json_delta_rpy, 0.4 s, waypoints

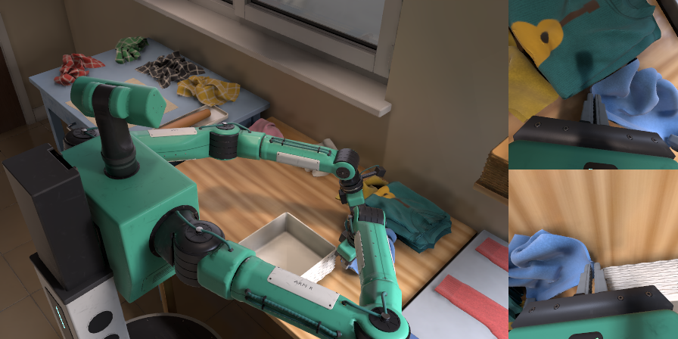R 490 -363 41, 6 21 -98, -100 1 -5, 6. L 670 -279 42, 19 -29 -94, -72 -69 6, 3. Base. Camera -336 -861 1114, 54 57 -62, 73 -69 0

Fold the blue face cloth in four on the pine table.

{"right": {"position": {"x": 10.5, "y": 5.2, "z": 58.0}, "rotation": {"roll": -0.2, "pitch": -0.4, "yaw": 0.1}, "grip": 0.06}, "left": {"position": {"x": -2.4, "y": 15.9, "z": 58.7}, "rotation": {"roll": 2.2, "pitch": 0.2, "yaw": 6.7}, "grip": 0.00}}
